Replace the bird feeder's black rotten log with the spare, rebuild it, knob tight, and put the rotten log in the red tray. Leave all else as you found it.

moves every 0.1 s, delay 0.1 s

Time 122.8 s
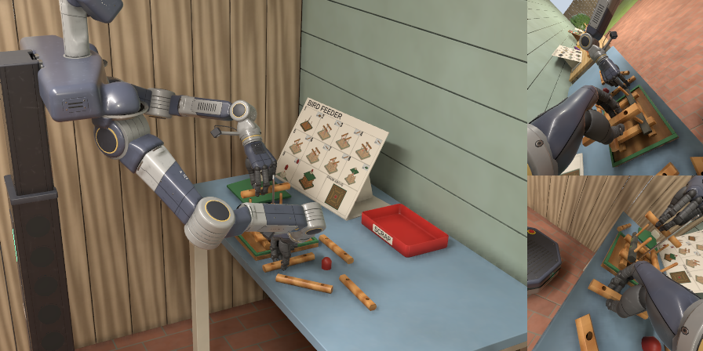C524 R514749675496599509459490591017t515530625i524561626m507562625r490543556l478541551e471682603 L498717725506599492458510590017t515471624i524439625m506439625r490458556l478458551e418673789

hold
Rt502512497i499492498m499495498 L499493500
Rt500499500i500499500m500499500 L498486502
Rt500498500i500501500m500501500 L494482508500499500500
R499499499t500497500i499502500m500502500 L490483514500498500500
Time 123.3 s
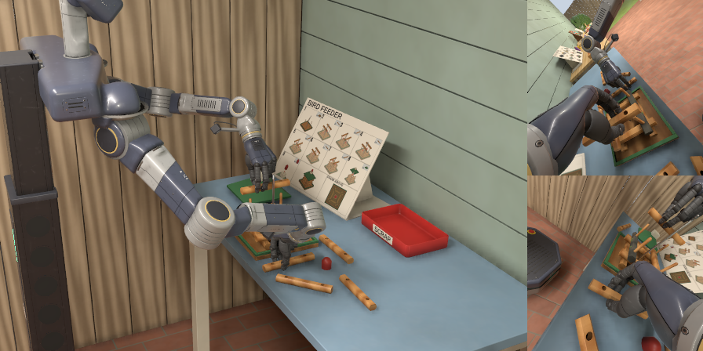C524 R514748675496599510459490591019t514529625i524563627m507564626r490543556l478541551e471682603 L497712726506599492458510590017t515471624i524439625m506439625r490458556l478458551e417671791

R499493499t500496500i499503499m500504499 L485491523500497501500
R499484500t500493500i500510499m500508500r500499502l500499502 L480499531499496501500e473502516
R498471500t501492500i500511499m500509500r500498505l500499504 L475503537499495501500e465505517
R495463500500502500500t501495499i500507499m500505500r500499504l500499503 L473505540499494501500e462507515
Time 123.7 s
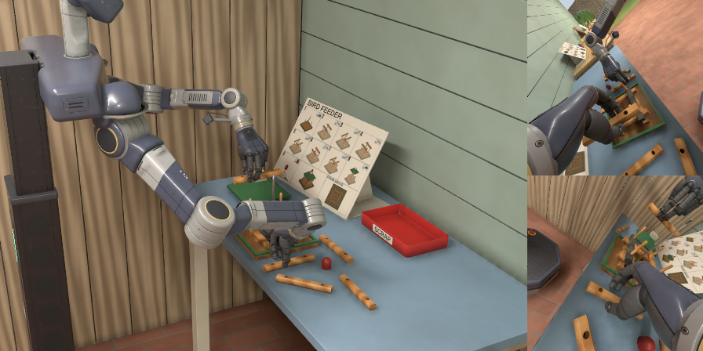C524 R514744675496599509459490591031t514524625i524569626m507569625r490543557l478541552e471680602 L490711737506599492453510588017t515471624i524439625m506439625r490458556l478458551e410671796

R489465500500507500500r500498506l501499505 L474506539500494501500e464507512
R483471500500513500500r500499505 L477506535500495501500e468507508
R480474500500517501500l501499504e480493475 L482504526500497501500e477505505
R478474500500518501500r500500502l500500502 L488502516500498501500e486502503
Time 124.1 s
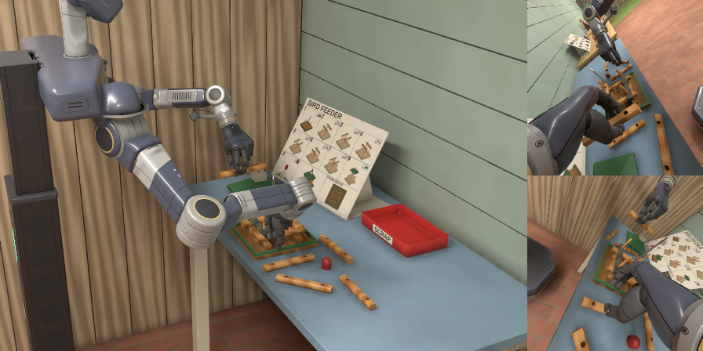C524 R509730675498600510473490596038t515520624i524573625m507573625r490541564l479539558e467676594 L480713753506599491446510584017t515471624i524439625m506440625r490458556l478458551e393674801

R477474500500518500500r500500502l500500501 L494502508e494500501
R477475500500518500500
R478476502500518500500
R478479506500518500500
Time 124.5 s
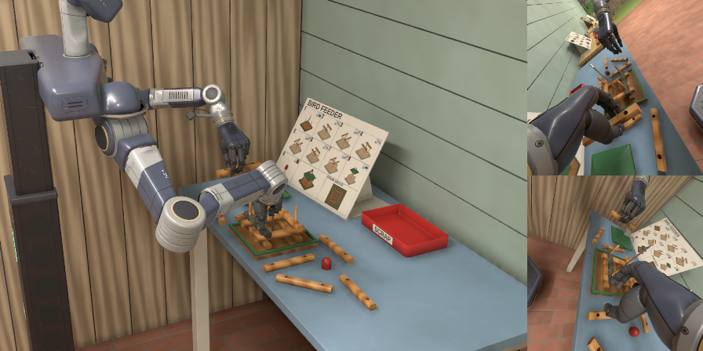C524 R499719675500600510500490600038t515520624i524573625m507573625r490541566l479539559e457672583 L478714756505600492445510583017t515471624i524439625m506440625r490458556l478458551e389675802

R479483510500519501500 Lt502480493i498510496m500510496r500499500
R481486513500519501500
R482489518501518500500
R482492522501518500500
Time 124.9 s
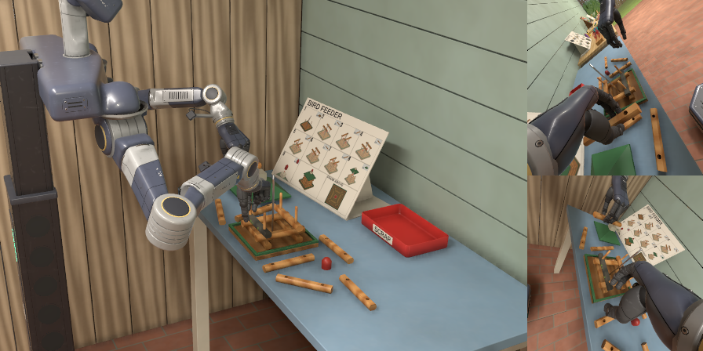C524 R490711681503600509531490595038t515520624i524573625m507573625r490541566l479539559e453669579 L478714756505600492445510583017t515471624i524439625m507439625r490457556l478458551e389675802

R483495526500518501500
R485498529500518500500
R489499530500519500500
R493499529500519500500e527524541
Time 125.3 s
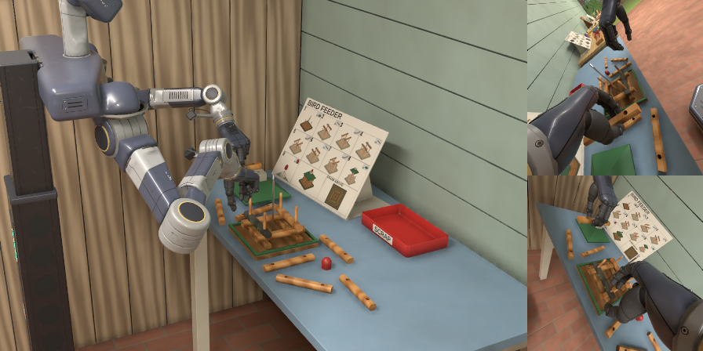C524 R484710693505600508555490583038t515520624i524573625m507573625r490541566l479539559e462678590 L478714756505600492445510583017t515471624i524439625m507439625r490457556l478458551e389675802

R499499528500519499500e527520545
R504499528500519499500e526516547
R510499527500518500500
R515500526500518500500
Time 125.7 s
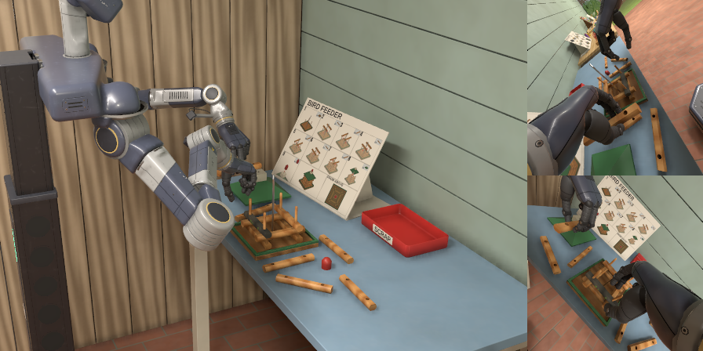C524 R485710704507600507574490567038t515520624i524573625m507573625r490541566l479539559e470684605 L478714756505600492445510583017t515471624i524439625m507439625r490457556l478458551e389675802

R518501524500518500500
R517501522500516499500 L499499499
R513505516500512499500
R509511510500508499500
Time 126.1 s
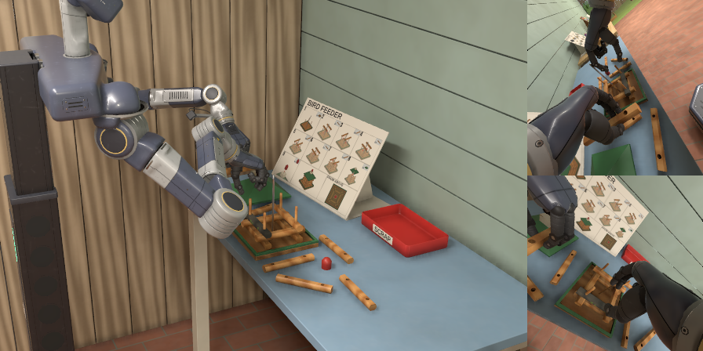C524 R493711715509600504589490545038t515520624i524573625m507573625r490541566l479539559e477686626 L478714756505600492445510583017t515471624i524439625m507439625r490457556l478458551e389675802

R504520504e497505503
R501528501501501500500e493508496
R500530500e490510494
R499529499e490510495
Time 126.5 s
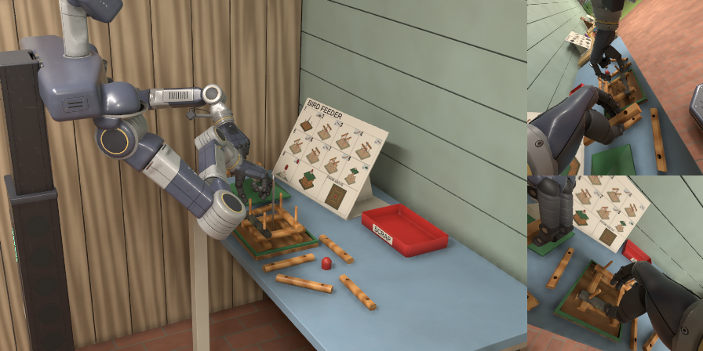C524 R495722716509600504591490541038t515520624i524573625m507573625r490541566l479539559e475690626 L478714756505600492445510583017t515471624i524439625m507439625r490457556l478458551e389675802

R499524499
R499519499
R500510499
hold
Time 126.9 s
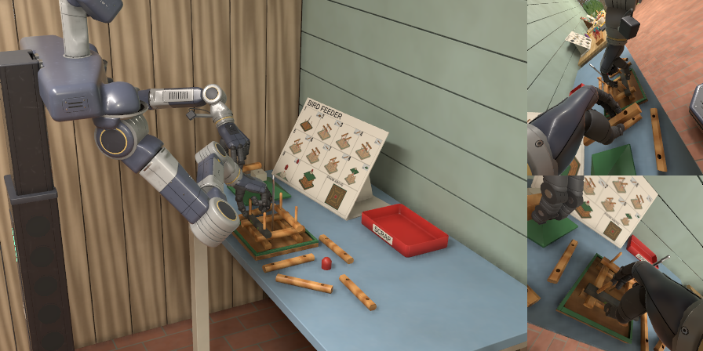C524 R494730716509600504591490541038t515520624i524573625m507573625r490541566l479539559e472692625 L478714756505600492445510583017t515471624i524439625m507439625r490457556l478458551e389675802

hold
hold
R499505500t500504500i500496500m500495500
R499511500500499500500
R500513499i500496500m500495500
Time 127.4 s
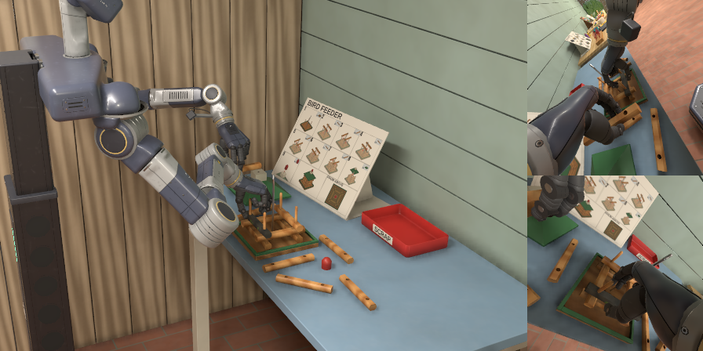C524 R495732716509599504590490541036t515521624i524572625m507572625r490541566l479539559e471693624 L478714756505600492445510583017t515471624i524439625m507439625r490457556l478458551e389675802

R500511499t500503500i500496500m500495500
R500507499i500496500m500495500
Rt500503500i500496500m500495500
Rt500503500i500496500m500495500
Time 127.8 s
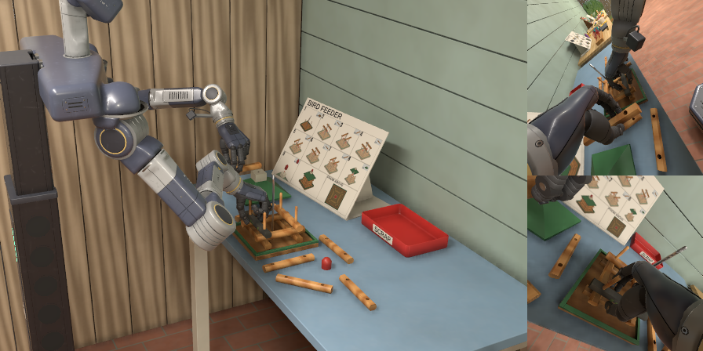C524 R495736716509600504590490542025t515526624i524566625m506564625r490541566l479539559e470694624 L478714756505600492445510583017t515471624i524439625m507439625r490457556l478458551e389675802

Ri500496500m500495500
Rt499498500i500496500m500499500
Ri500496500
Ri500495500m500501499
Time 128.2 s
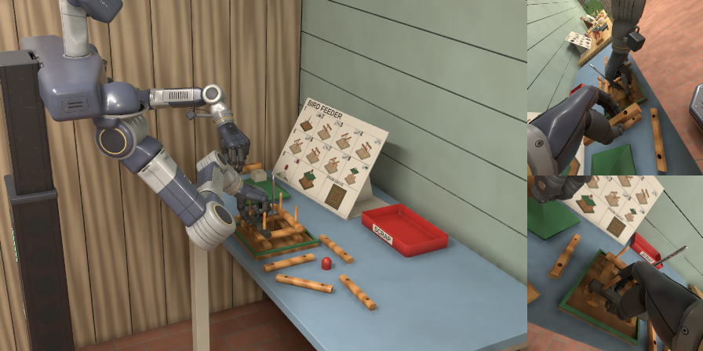C524 R495736716509600504590490542022t515525624i524561626m507562626r490541566l479539559e470694624 L478714756505600492445510583017t515471624i524439625m507439625r490457556l478458551e389675802

Rt500505500i500498500m500496499
Rt501513498i499495498m499492498r500500497l500500498
Rt502520494i498492496m499489496
Rt502520494i498490496m499489495r500500497l501500497
Rt502521493i498489496m499487494r500500497
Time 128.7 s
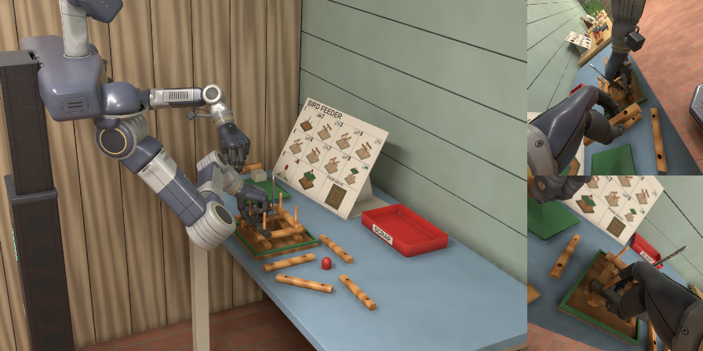C524 R495736716509600504590490542018t515528624i524561625m506560626r490541564l478539558e470694624 L478714756505600492445510583017t515471624i524439625m507439625r490457556l478458551e389675802

Rt502520494r500500497l501501498
R499499499r500500497l500501498
R499497499499500499500m500488495r500500497l500500498
R499495500498501499500l500500498
R499490500498501499500r500501497l500501498e507494506
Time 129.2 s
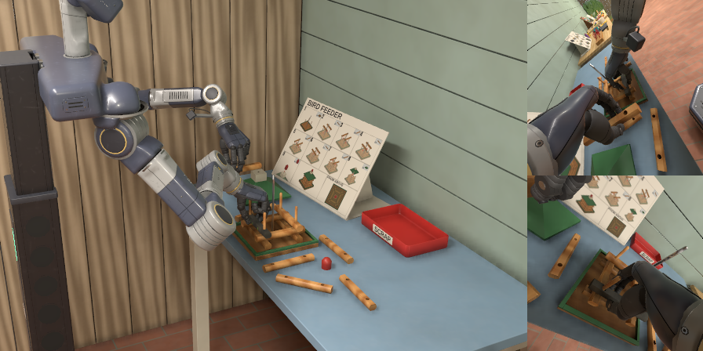C524 R495736716509599503590490542017t515528624i523560625m506560625r490540559l479540554e470694625 L478714756505600492445510583017t515471624i524439625m507439625r490457556l478458551e389675802

R499485499e508493503
R499479499e507493502
R499476499i499490497r499501499l500501498e508493503
R499474499e508492504
